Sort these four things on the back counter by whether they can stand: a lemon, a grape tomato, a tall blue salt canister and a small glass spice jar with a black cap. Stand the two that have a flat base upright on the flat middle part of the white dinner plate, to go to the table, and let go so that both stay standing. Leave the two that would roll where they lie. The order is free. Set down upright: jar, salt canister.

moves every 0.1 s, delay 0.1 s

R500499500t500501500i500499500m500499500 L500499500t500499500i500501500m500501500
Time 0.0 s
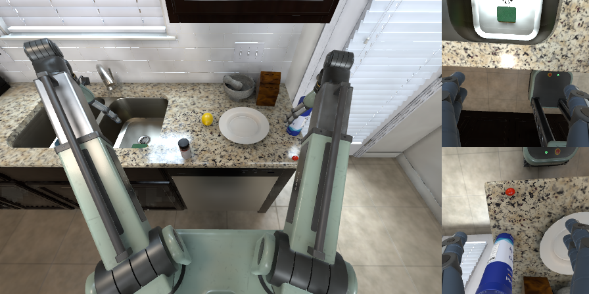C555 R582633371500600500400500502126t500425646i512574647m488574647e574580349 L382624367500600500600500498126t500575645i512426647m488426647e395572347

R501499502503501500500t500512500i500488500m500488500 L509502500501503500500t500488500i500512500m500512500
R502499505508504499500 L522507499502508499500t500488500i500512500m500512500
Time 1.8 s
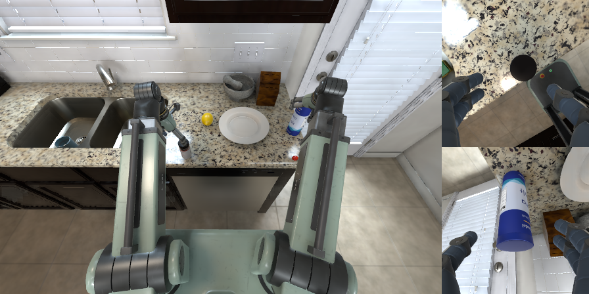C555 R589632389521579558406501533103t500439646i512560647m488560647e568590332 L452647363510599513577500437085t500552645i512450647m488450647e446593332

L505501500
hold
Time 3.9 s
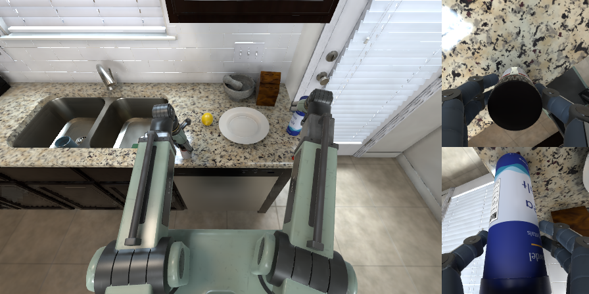C555 R594648403522577561406500534065t500456646i512538647m488538647e572604343 L457669366511599513575500434045t500532646i512470647m488470647e451610333

Rt500515498i500486498m500487498 Lt500488497i500508498m500508498
Ri500488498 Lt500484496i500511497m500511497
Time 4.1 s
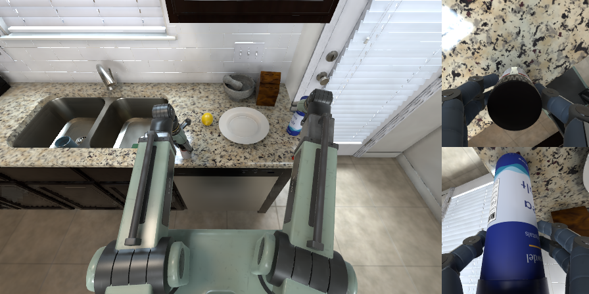C555 R594648403522577561406500534061t500457645i512535646m488534646e572604343 L457669366511599513575500434043t500530645i512471646m488471646e451610333

Rt500517498i500486498m500487498 Lt500486496
Lt500486496i500512497m500513497
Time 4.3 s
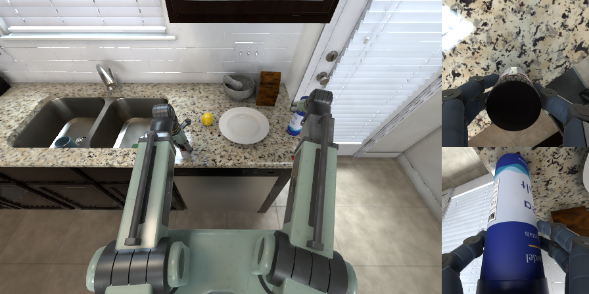C555 R594648403522577560406500534060t500457645i512534646m488534646e572604343 L457669366511599513575500434040t500529645i512471646m488471646e451610333

Li500512498m500512498
Rt500515498i500487498m500489498 Li500511498
R500498500t500514498i500488498 Lt500487497m500511498
Ri500489498m500490498 Lt500488497i500510498m500510498
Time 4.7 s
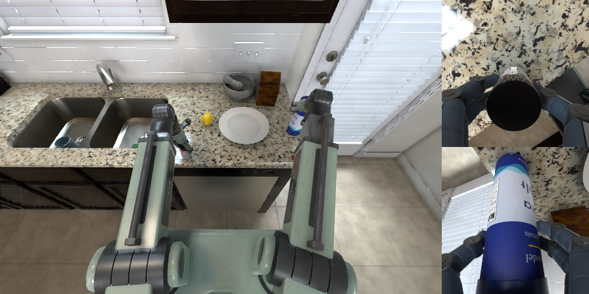C555 R594648403522577560406500534059t500457645i512534647m488533646e572604343 L456669366511599513575500434040t500529645i512472646m488472646e451610333

Rt500513498 Lt500489497i500509498m500509498
Lt500490497i500508498m500508498
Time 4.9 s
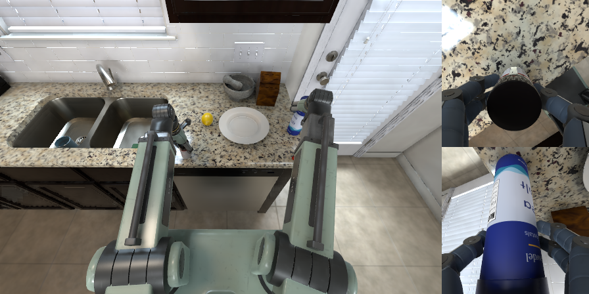C555 R594648403522577560406500534059t500457645i512534647m488533646e572604343 L456669366511599513575500434040t500529645i512472646m488472646e451610333

Lt500490498i500507499
R500496499 L500493500t500491498
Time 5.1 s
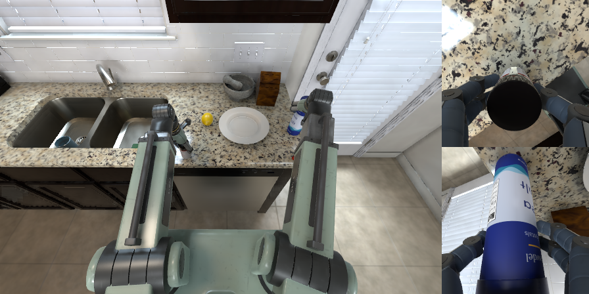C555 R594648403522577560406500534059t500457645i512534647m488533646e572604343 L456669366511599513575500434041t500529645i512472646m488472646e451610333

R499490499 L501481501
R498483500500499500500 L508468506500498500500m500507499
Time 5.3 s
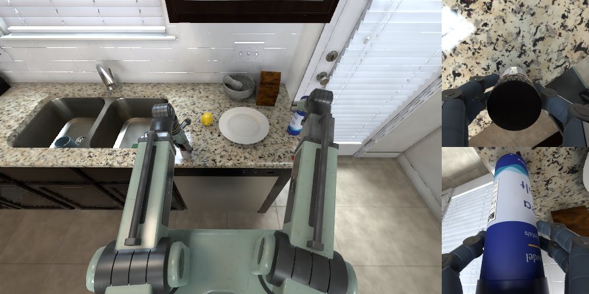C555 R594647403522577560406500534059t500457645i512534647m488533646e572604343 L456668366511599513575500434041t500529645i512472647m488472646e451610333

R496475500500497500500t500512499m500492499 L519459514500496500500
R492471501500496500500i500490498 L531463524500494500500t500491498
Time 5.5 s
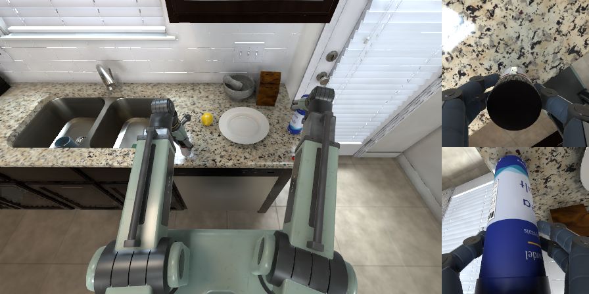C555 R593644403521577561406500534059t500457645i512534647m488533646e572602343 L458662367511599513576500435041t500529645i512472647m488471647e451606334

R487472501500496500500t500511499 L542475532500494499500i500506498
R481476502500496500500m500493499 L549488538500494499500t500492498
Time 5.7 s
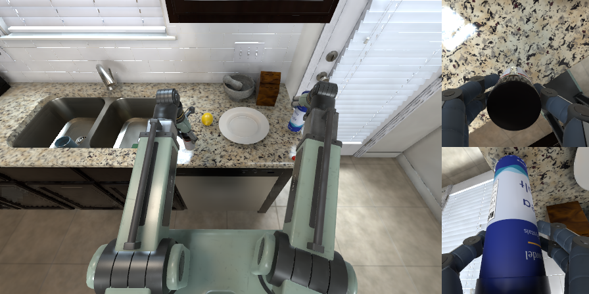C555 R592639403520577561405500531059t500457645i512534647m488533646e572598343 L464655371510599514578500438041t500529645i512472647m488471647e455601337

R476481502500495500500 L552496540500494499500i500506499m500506499
R472487502500495500500 L552498540500493500500
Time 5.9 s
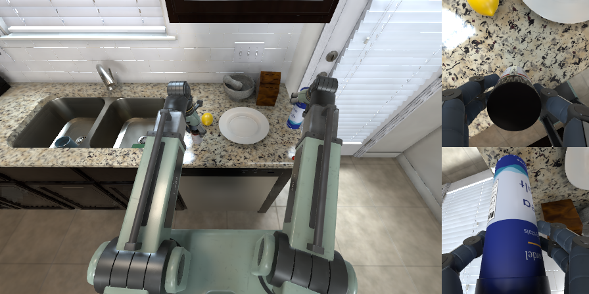C555 R588635404518577561404500529059t500457645i512534647m488533646e570595343 L473654378510599514580500441041t500529645i512472646m488471647e462598344

R470492502500495500500i500491499 L552499540501493500500t500491498i500507499m500507498
R469496503500496500500 L552499540501493500500
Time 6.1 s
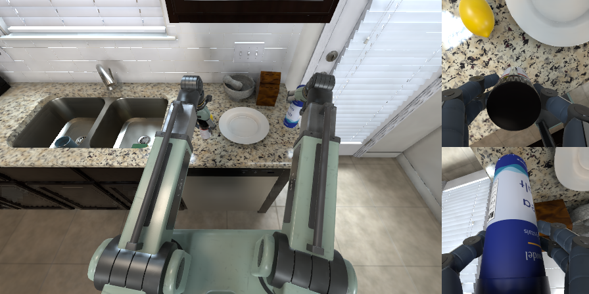C555 R583633404517577562403500526059t500457645i512534647m488533646e567593343 L482653385509599514583500444041t500529645i512471647m488471647e470598351

R469498503500496500500 L552499539501493499500
R469499503500496500500 L551499539500493499500t500492498
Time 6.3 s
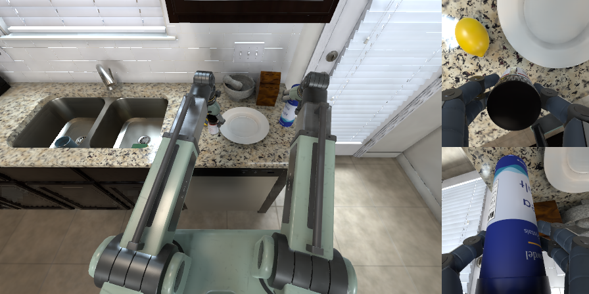C555 R578633405515577562403500524059t500457645i512534647m488533647e564592343 L491654392509599515585500448041t500529645i512472647m488472646e478597358

R468499502500495500500 L551499539500493500500
R469499502500495500500 L551501539500494500500
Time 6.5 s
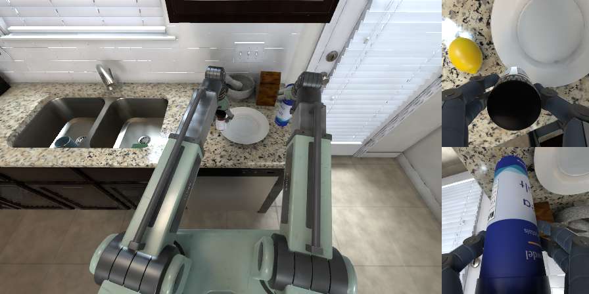C555 R572633405514577563402500521059t500457645i512534647m488533647e560592343 L500654399508599515587500452041t500529645i512472647m488472646e486597364

R469499502500495500500 L549505537501494500500
R473499502500496500500 L540511531501493499500
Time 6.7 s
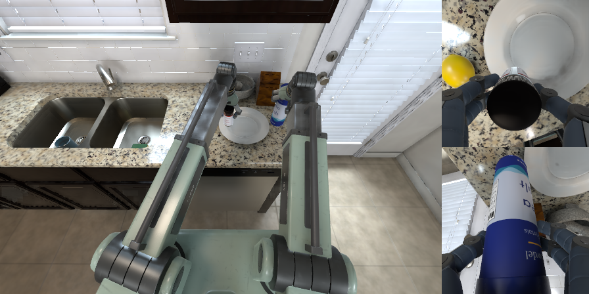C555 R567633406512577563402500518059t500457645i512534647m488533647e556592343 L510654406507599515589500455041t500529645i512472647m488472646e495597372

R478499502500495500500 L527518521501493499500
R485498501 L515519511500494499500
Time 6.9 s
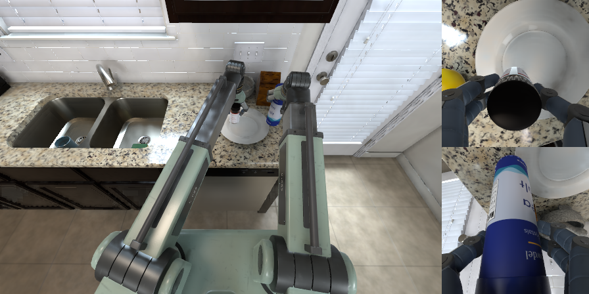C555 R562633406510577563401500516059t500457645i512534647m488533647e553592343 L517656411507599516591500459041t500529645i512472647m488472646e502598378

L506512504500497500500
hold
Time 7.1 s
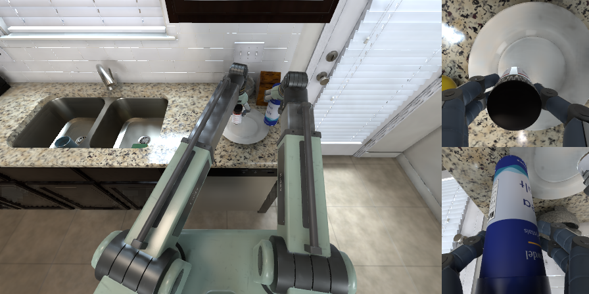C555 R560633406509577563401500513059t500457645i512534647m488533647e551592344 L519660413507599516593500462041t500529645i512472647m488472646e505602380

hold
L499499499
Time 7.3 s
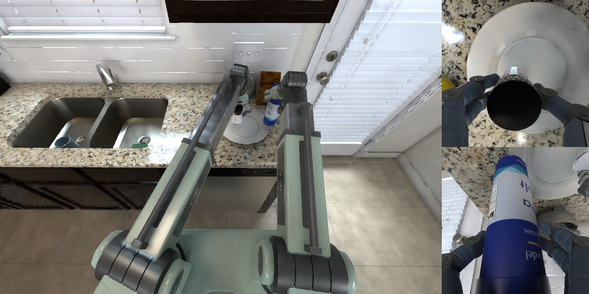C555 R559633406509577563401500513059t500457645i512534647m488533647e551592344 L519661413506599516593500462041t500529645i512472647m488472646e506603381

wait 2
L499508499
L500515499
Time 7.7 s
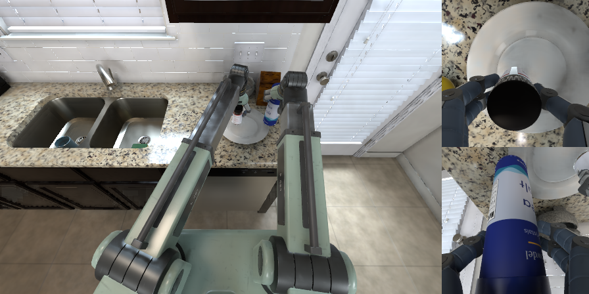C555 R559633406509577563401500513059t500457645i512534647m488533647e551592344 L519661413506599516593500462041t500529645i512472647m488472646e506603381

L500518499
L500513500
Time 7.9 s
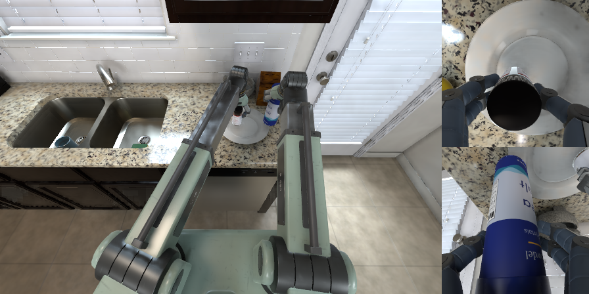C555 R559633407509577563401500513059t500457645i512534647m488533647e551592344 L519663413506599516593500462041t500529645i512472647m488472646e506605380

L499507500
hold
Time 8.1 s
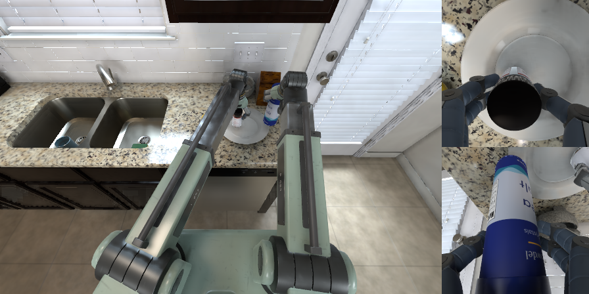C555 R559633406509577563401500513059t500457645i512534647m488533647e551592344 L519666413506599516593500462041t500529645i512472647m488472646e506607380

hold
R499499500
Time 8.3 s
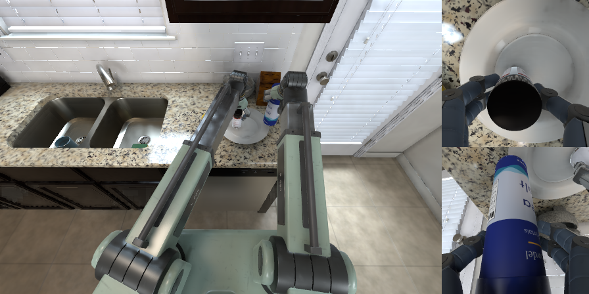C555 R559633407509577563401500513059t500457645i512534647m488533647e551592344 L519667413506599516593500462041t500530645i512472647m488472646e506608380

hold
L500500500t500493499i500505499m500505499
L500501500t500498500i500502500m500502500
Lt500501500i500499500m500499500
L500501499t500503500i500497500m500497500
